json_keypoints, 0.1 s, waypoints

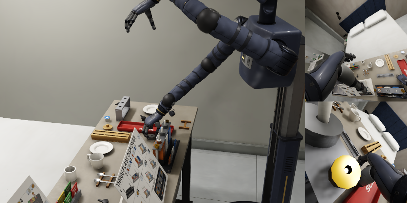R 534 -252 18, 0 0 -100, 98 18 0, 29, tips 15 26 124, 23 70 125, 6 69 125, -10 40 61, -21 39 55. L 591 -109 676, 0 0 -100, -100 0 0, 96, tips 15 12 123, 21 -106 124, 4 -106 125, -13 -107 122, -28 -104 102. Base. Camera 755 1643 1183, -11 -89 -45, -99 13 -2
{"right": {"points": [534.4, -251.5, 137.9, 510.6, -256.0, 17.8, 558.4, -247.5, 17.9], "thumb": [15.2, 26.3, 124.0], "index": [23.5, 70.2, 125.2], "middle": [5.8, 69.4, 124.9], "ring": [-9.6, 40.0, 60.9], "little": [-21.1, 39.4, 55.0]}, "left": {"points": [590.9, -109.3, 795.8, 532.8, -109.2, 675.8, 648.8, -109.2, 675.7], "thumb": [15.0, 12.0, 123.1], "index": [21.1, -105.7, 124.2], "middle": [4.0, -106.2, 125.3], "ring": [-12.6, -106.9, 121.5], "little": [-28.2, -104.4, 102.2]}, "base": [0.0, 0.0, 0.000]}

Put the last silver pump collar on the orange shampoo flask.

{"right": {"points": [534.4, -251.7, 137.8, 518.0, -254.7, 17.8, 551.0, -249.1, 17.8], "thumb": [16.8, 40.9, 120.2], "index": [22.5, 61.0, 123.3], "middle": [5.6, 61.9, 122.7], "ring": [-9.6, 40.1, 58.7], "little": [-20.9, 40.4, 53.8]}, "left": {"points": [590.3, -109.3, 796.0, 532.4, -109.3, 676.0, 648.4, -109.2, 676.0]}, "base": [0.1, 0.0, 0.000]}
